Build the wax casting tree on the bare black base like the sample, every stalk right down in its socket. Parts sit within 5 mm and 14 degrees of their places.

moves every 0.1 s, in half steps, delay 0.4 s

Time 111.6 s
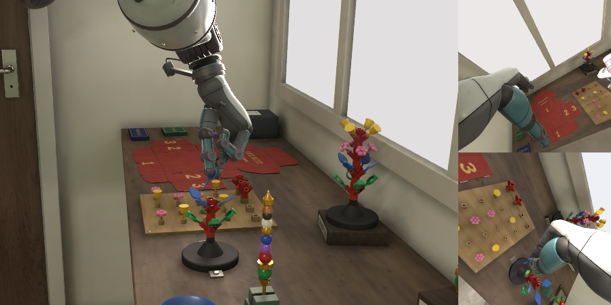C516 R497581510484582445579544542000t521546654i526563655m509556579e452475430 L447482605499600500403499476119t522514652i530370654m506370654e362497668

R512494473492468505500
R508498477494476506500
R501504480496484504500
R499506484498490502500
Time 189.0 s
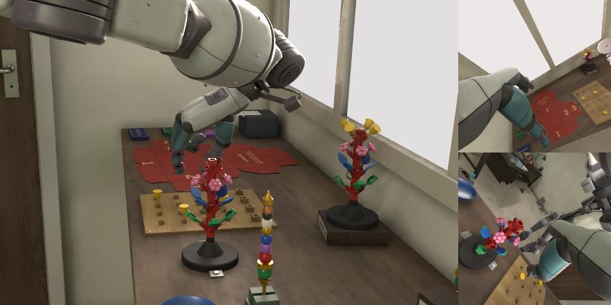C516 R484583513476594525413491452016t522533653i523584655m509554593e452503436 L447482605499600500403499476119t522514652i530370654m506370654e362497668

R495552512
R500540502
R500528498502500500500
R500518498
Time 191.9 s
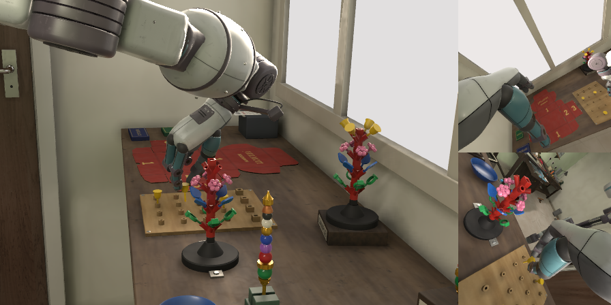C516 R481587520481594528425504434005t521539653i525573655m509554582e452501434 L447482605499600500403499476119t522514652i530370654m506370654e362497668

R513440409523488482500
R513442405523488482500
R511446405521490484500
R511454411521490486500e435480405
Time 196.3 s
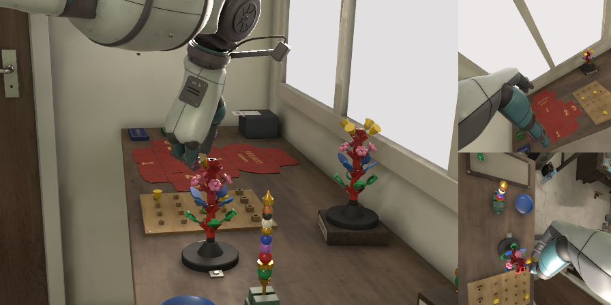C516 R490565478501575566452558434006t521538653i524573655m509556579e426491380 L447482605499600500403499476119t522514652i530370654m506370654e362497668

Rt500497500i499502500
Rt501494500i499508499m500500502
Rt501494500i499508499m500498508
Rt500497500m500499505
Rt500501500m500499508
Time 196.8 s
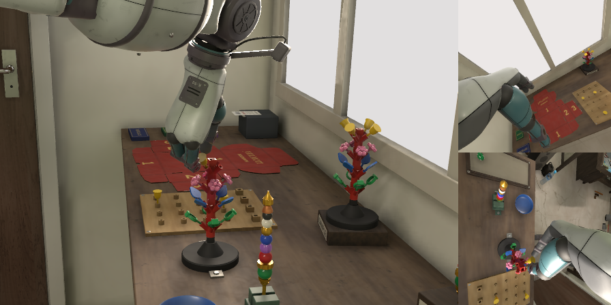C516 R490565478500575566452558434009t521536653i524575655m509556579e426491380 L447482605499600500403499476119t522514652i530370654m506370654e362497668

Rm499500506
Rm499500507
R496492496m500500503
R493484489498498500500m500500502
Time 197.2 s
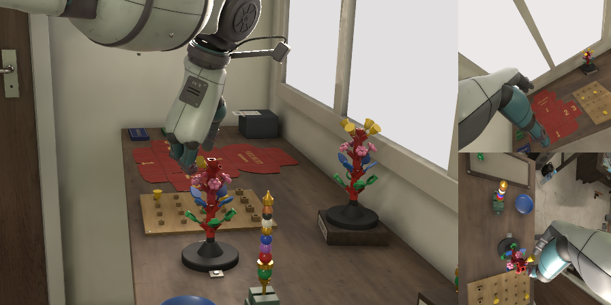C516 R490565478500575566452558434018t521531653i523583654m509554585e426491380 L447482605499600500403499476119t522514652i530370654m506370654e362497668

R489466481496494502500
R490452479494486504500
R494444496490478505500
R503446520485470507500e541470547
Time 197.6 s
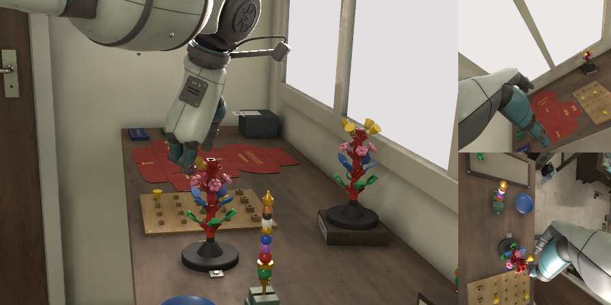C516 R490564477500575566452558434016t522533653i523584654m509554592e425490379 L447482605499600500403499476119t522514652i530370654m506370654e362497668

R512474551481466509500e562476577
R519508574479466506500
R520534586479466506500
R520536586482466505500e566492615
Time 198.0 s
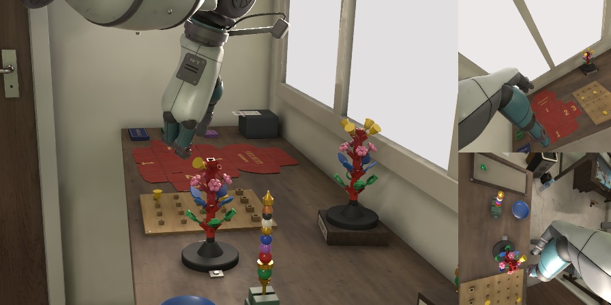C516 R487554474491579561459553426016t522533653i523584654m508554592e428486382 L447481605500600500403500476119t522514652i530370654m506370654e362497668

R516540581482466503500e557478617
R514540577482466499500e549472618
R516540579482466499500e543472622
R516542579480466497500e537472627
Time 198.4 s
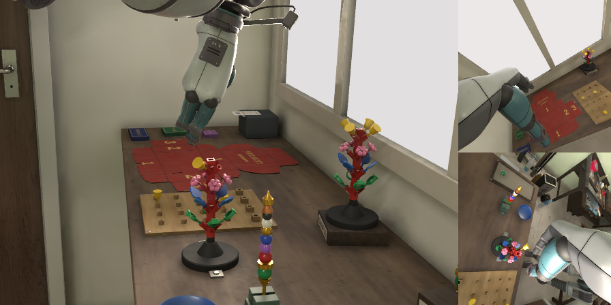C516 R491556489474585545477540411016t522533653i523584654m508554592e443484404 L447482605499600500403499476119t522514652i530370654m506370654e362497668

R514546579480466497500e531476629
R514544577482468495500e523490624
R514546575482468493500
R513548573482466493500
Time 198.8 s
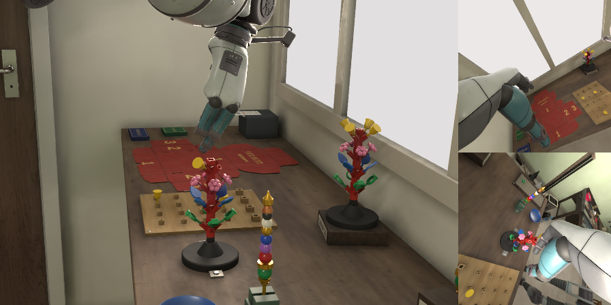C516 R493564504464590526500528404016t522533653i523584654m508554592e452479429 L447481605500600500403500476119t522514652i530370654m506370654e362497668

R510550575483466491500
R511554573483466491500
R511556571485466489500
R509560567485466489500
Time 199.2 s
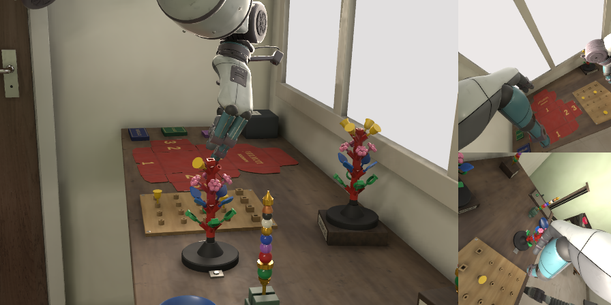C516 R497574519463593504524514404016t522533653i523584654m508554592e455480455 L447482605499600500403499476119t522514652i530370654m506370654e362497668

R506562555487468489500e486542577
R501566540489472489500e486546557
R501564520493482489500
R500556506496490494500
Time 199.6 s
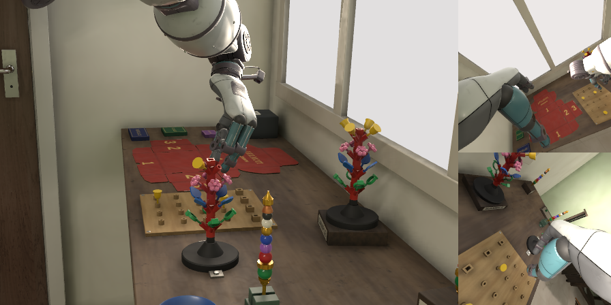C516 R499585533469594484547501412016t522533653i523584654m508554592e454486477 L447482605499600500403499476119t522514652i530370654m506370654e362497668

R500542496
R500528498
R500514500
hold
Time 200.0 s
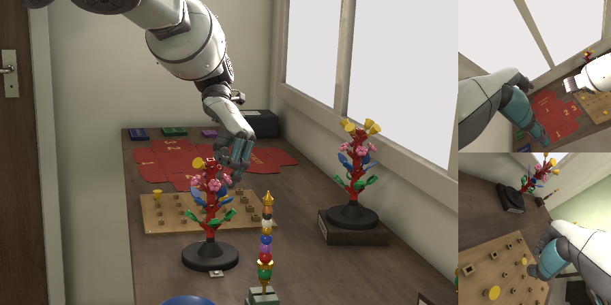C516 R500598540479594472561490422016t522533653i523584654m508554592e451495486 L447482605499600500403499476119t522514652i530370654m506370654e362497668

hold
hold
Rt500501500
Rt500505500i500497500
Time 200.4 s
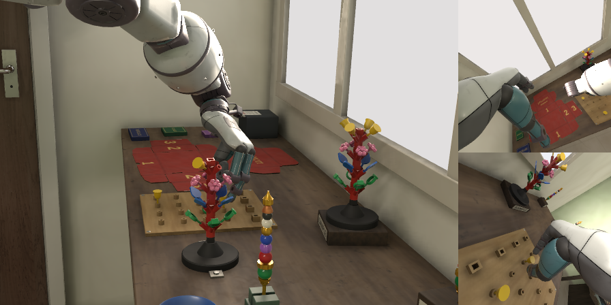C516 R500603540480594472562490422016t522533653i523584654m508554592e451497487 L447482605499600500403499476119t522514652i530370654m506370654e362497668

hold
Rt499505500i500496500
Rt500504500i501496500
Rt500504500
Rt500504500i500496500
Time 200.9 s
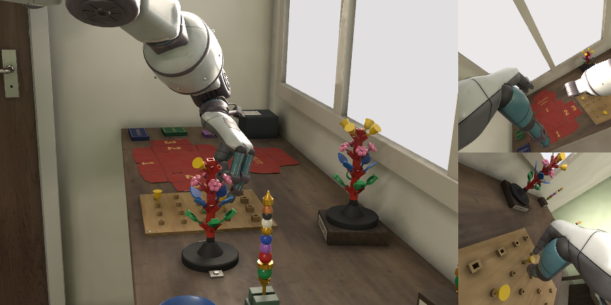C516 R500603540480594472562490422013t522535653i523583655m508554592e451497487 L447482605499600500403499476119t522514652i530370654m506370654e362497668

Rt500504500i500496500
Rt500501500i499500500
Rt501505498i501496498m500500499
R500502500t501509497i501492497m500500496
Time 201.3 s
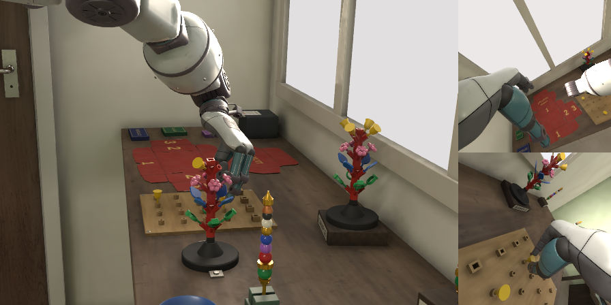C516 R500603540480594472562490422006t522540653i524579655m508554592e451497487 L447482605499600500403499476119t522514652i530370654m506370654e362497668

Rt501511497i502489497
R500500500m500500496
R500490500m500500496
R500480500m500500496
